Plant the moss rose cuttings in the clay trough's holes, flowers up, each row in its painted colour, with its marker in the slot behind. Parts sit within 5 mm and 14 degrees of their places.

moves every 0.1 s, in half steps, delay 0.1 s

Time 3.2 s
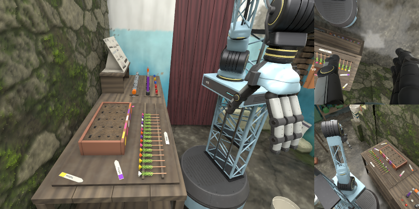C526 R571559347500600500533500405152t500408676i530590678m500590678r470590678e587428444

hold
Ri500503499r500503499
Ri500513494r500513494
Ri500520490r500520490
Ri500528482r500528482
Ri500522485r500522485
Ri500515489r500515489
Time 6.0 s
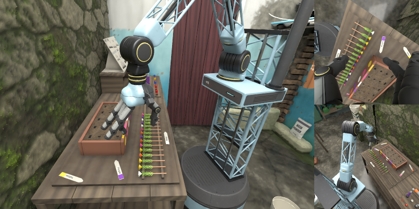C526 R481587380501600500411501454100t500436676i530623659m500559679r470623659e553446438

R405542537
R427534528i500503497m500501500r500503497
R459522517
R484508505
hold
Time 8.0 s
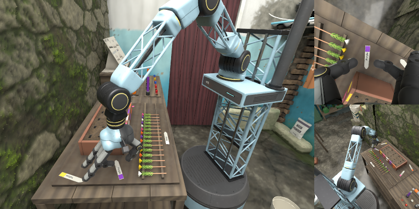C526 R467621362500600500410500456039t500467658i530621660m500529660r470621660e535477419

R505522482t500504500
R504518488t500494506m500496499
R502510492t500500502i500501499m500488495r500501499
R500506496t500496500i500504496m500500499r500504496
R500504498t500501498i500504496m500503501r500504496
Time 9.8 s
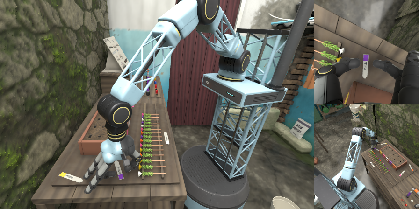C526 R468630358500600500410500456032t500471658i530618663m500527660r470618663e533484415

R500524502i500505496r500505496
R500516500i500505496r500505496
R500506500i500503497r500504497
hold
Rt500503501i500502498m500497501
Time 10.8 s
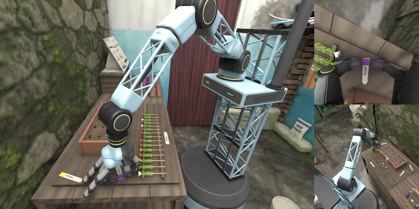C526 R468634358500600500410500456023t500476658i530625657m500522660r470624658e533486414

Rt500503500m500495500
Rt500503500m500496500
Rt500504500m500496500
Rt500504500m500496500
Rt500504500m500496500
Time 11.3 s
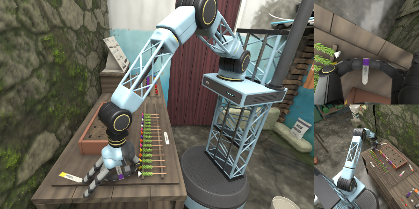C526 R468634358500600500410500456012t500479658i530625657m500515659r470624658e533486414

Rt500501500m500499500
Ri500498502m500498499r500499500
Rt500501499i500493506m500497498r500496503
Rt500502499m500496498r500494505
Ri500492506r500496504
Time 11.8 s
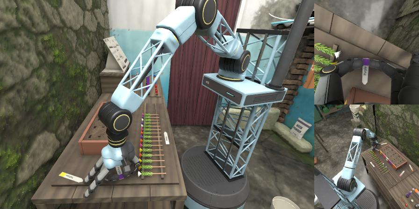C526 R468634358500600500410500456011t500480658i530621660m500514660r470620661e533486414

Ri500492506r500496503
Ri500492506r500496503
Ri500492505r500495504
R500498502i500495503r500493505
R500490502t500502499m500497499r500495504
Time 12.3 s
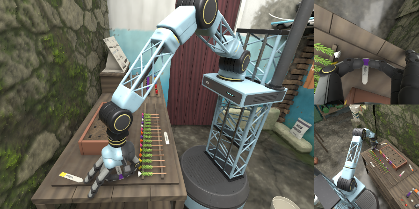C526 R468634358499600500410499456011t500480658i530608669m500514660r470618663e533486414

R500466504496502502500i500501499r500498502
R500434506492504508500i500502498r500498501
R498404512485508516500i500503498r500502498
R495392518481512521500t500501499i500504498r500503498
R491390528479516525500i500504498m500498499
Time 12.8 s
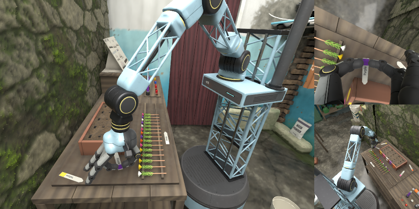C526 R467616360488599491409485462011t500480658i530611667m500514660r470612668e540468421

R487392538477518527500r500507495
R482396549475522529500i500502499
R474404565473526531500
R467414577469532533500i500501499r500502498
R461428589465538533500i500501499
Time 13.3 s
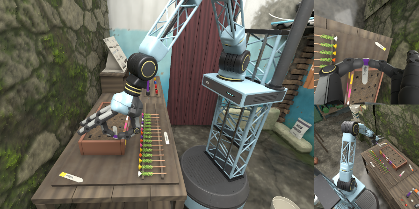C526 R462591372461589475411457485011t500480658i530615665m500514660r470618663e553448433

R459442597463542531500
R454456605459546529500i500501499r500498502
R450468606455548528500
R448482606451548528500
R450492604447548526500r500501499
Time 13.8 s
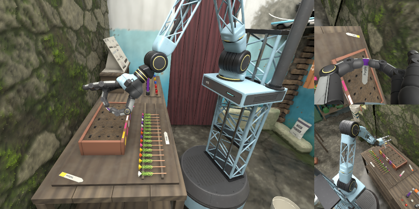C526 R448577401426560469434440545011t500480658i530615664m500514660r470617664e555438451

R450500602443548526500
R450506602439548526500
R451514598435546528500
R451520594433542530500
R453524588433536532500e395592516
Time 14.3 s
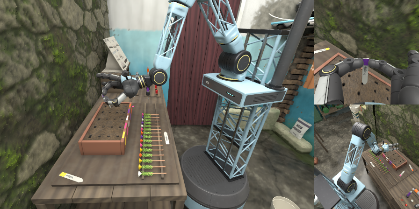C526 R436576426406529480470464589011t500480658i530615664m500514660r470616664e539446458

R453528586439530530500e401594521
R451532592457520523500e417582533
R451536594476512513500e435566542
R459534581e455548536
R472528555496500502500
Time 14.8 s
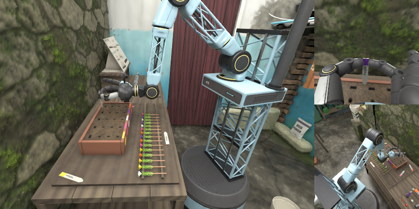C526 R424583450400505493493499600011t500480658i530615664m500514660r470616665e518466466

R487514526
R496506510
hold
hold
R502510500500502500500
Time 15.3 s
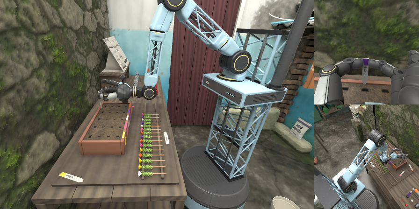C526 R421586455400504492492500600011t500480658i530615664m500514660r470616665e514470470

R504520502
R504528504498502500500
R504530506
R502534504498502502500
R500540502
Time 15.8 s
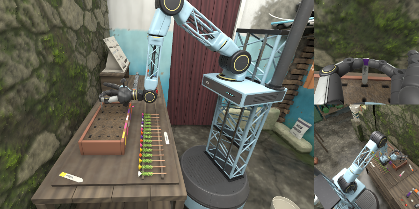C526 R422592456400504494494501600011t500480658i530615664m500514660r470616665e511474470

R500544502
R502542502
R502532500
R500522500t500501500r500503498
R500510500m500499500r500501499
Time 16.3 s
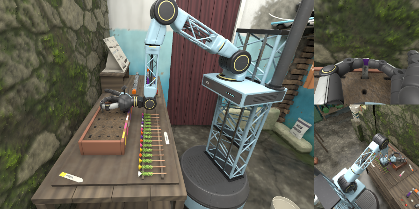C526 R422602456400503494494501600011t500480658i530615664m500514660r470616664e505485469

Rt500499500m500501500r500499500
Rr500499501
Rt500498500m500502500r500498502
Rt500496500i500504497m500506500r500503498
Rt500493500i500506495m500509500r500506495
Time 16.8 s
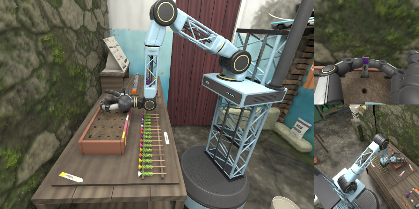C526 R422603457400504494494501600014t500478658i530616664m500516660r470616665e505486469

Rt500491500i500507494m500510500r500507494
Rt500494500i500506495r500506495
Rt500497500r500504496
Rm500502500
hold
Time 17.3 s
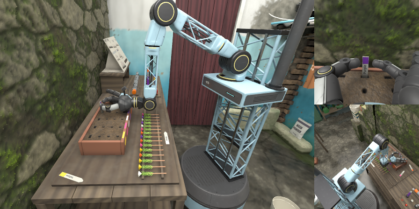C526 R422603457400504494494501600032t500471658i530624657m500526660r470623658e505486469

hold
hold
R512496500502500498500
R528490503510498496500
R540476503536496493500e533454465
R544464506564492488500
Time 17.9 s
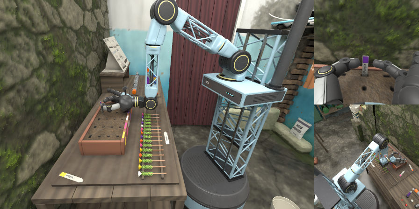C526 R426601457400506494493495600032t500471658i530624657m500526660r470624657e508481466

R542454505585488485500
R538452509593484483500
R532452511595480479500
R528454513593478479500
R523456517589476481500
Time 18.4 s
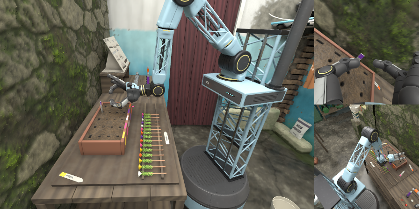C526 R436590459404526492475428565032t500471658i530624657m500526660r470624657e529458453

R519458519585472481500e587432471
R515460519583468483500
R515460521583466483500
R511464524583462483500
R507464526581456483500
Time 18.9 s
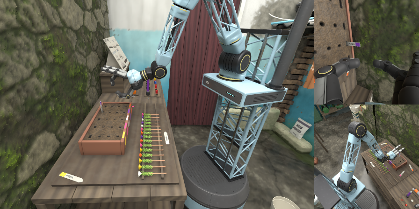C526 R441580464412547493454412487032t500471658i530624657m500526660r470624657e550443448

R503464530579452483500
R499466532579450483500
R495468532575446481500
R493474532567446478500
R491478534555452480500
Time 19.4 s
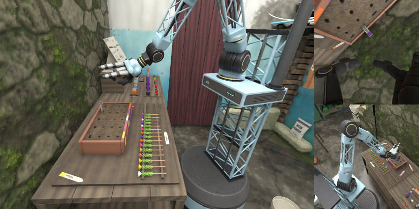C526 R441572472424564494468455417032t500471658i530624657m500526660r470624657e560435453

R491482530545460484500
R491486524537466485500
R491490518526472487500e498488556
R491492518520478489500e498490550
R496498510514484490500
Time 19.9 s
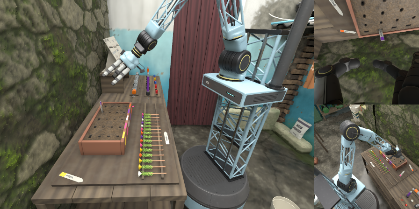C526 R439569478434575496493489401032t500471658i530624657m500526660r470624657e561431465

R498498508510488494500
R498498508506490496500
R498498506506490496500
R494498508508488494500
R494498510512486492500
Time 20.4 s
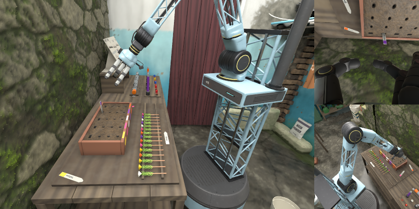C526 R438568481439579497506500400032t500471658i530624657m500526660r470624657e560430474

R496500508512486492500
R496498508510486494500
R496498512508488494500
R496500510508488494500
R494500506508490494500
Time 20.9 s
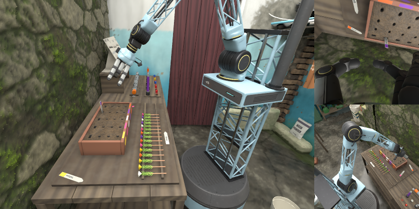C526 R437567484444583497519509402032t500471658i530624657m500526660r470624657e558432467

R496498508508490494500
R496498510508490494500
R496500508508490494500
R494500510508490494500
R494500512508488494500
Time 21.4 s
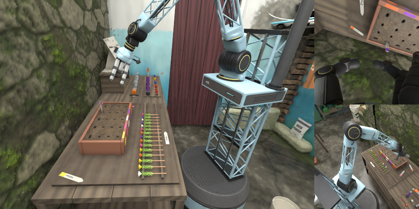C526 R436567486449586498529515405032t500471658i530624657m500526660r470624657e556434462

R487502518512476488500
R475508535521458477500
R462518549525442465500
R454528558525434459500
R454540562519434459500e389578528
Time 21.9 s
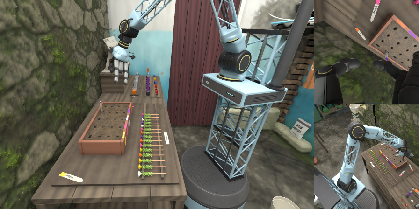C526 R431569492464593498558520421032t500471658i530624657m500526660r470624657e546441460

R456552557513440460500e389586540
R456562553507448464500
R458582547505464474500
R460602547502480486500
R467616539500492496500
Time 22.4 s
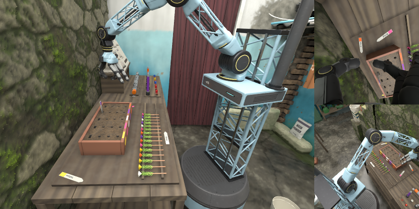C526 R419587508500600500593500464032t500471658i530624657m500526660r470624657e514469470

R475622531
R483626519e452582502
R488622512e458580497
R492602506
R496574504
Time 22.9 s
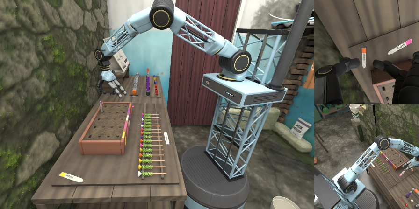C526 R414616515501600500594499466032t500471658i530624657m500526660r470624657e503487473

R500536502
R500510498
hold
hold
R498514502500492500500
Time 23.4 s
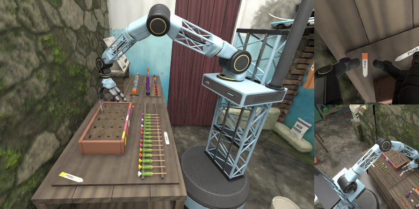C526 R414626515500600500594500465032t500471658i530624657m500526660r470624657e500493473

R496526506500486500500
R496534506500490500500
R498530502
R500522498
R500516500
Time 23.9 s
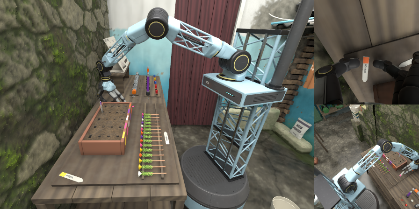C526 R413632516500600500596500472032t500471658i530624657m500526660r470624657e498497474

hold
R502502500
Rt500502500m500499500
Rt500506500m500496500
R500502500
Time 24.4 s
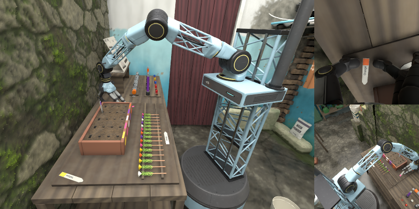C526 R413634516500600500596500471031t500472657i530624657m500526660r470624657e498498474

Rm500496501
Rm500496501
Rt500502501m500496501
Rt500502500m500495500
Rt500503500m500495500
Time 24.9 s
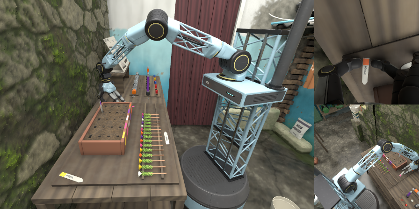C526 R413634516500600500596500471020t500477658i530624657m500520660r470624657e498498474

Rt500504500m500495500
Rm500495500
Rt500504500m500495500
Rt500504500m500495500
Rt500500499m500498499r500499501
Rt500501499i500494505m500496498r500495505
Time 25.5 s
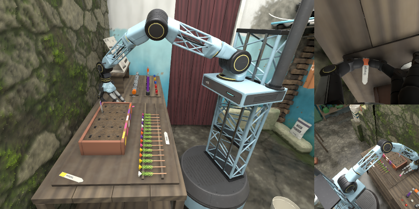C526 R413634516500600500596500471010t500481658i530624657m500514661r470624657e498498474

Rt500501498i500493506r500493506
Rt500503499i500492506m500495498r500493506
Ri500492506r500493505
Ri500492506r500492506
hold
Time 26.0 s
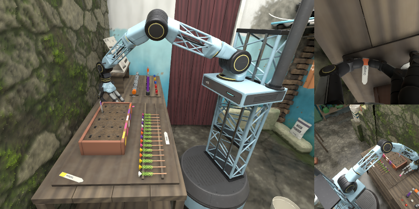C526 R413634516501600500596499471010t500480658i530618662m500514660r470619662e498499475

Rt500502499i500492506m500497499r500492506
R498494500i500494504r500495504
R498480500498502502500i500496503r500497502
R498446500488514500500i500499500r500499500
R500412498476530493500e510458546
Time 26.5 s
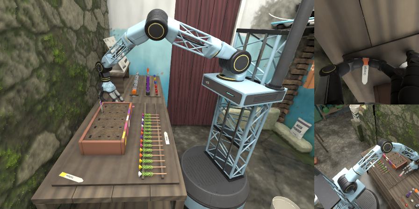C526 R413631515502600498595498470010t500480658i530612667m500514661r470613667e499496476

R500388494464544487500i500503498r500502498e512456566
R502382486457554481500e511462576
R505388478451560476500
R507400470449564474500
R507418464449566472500
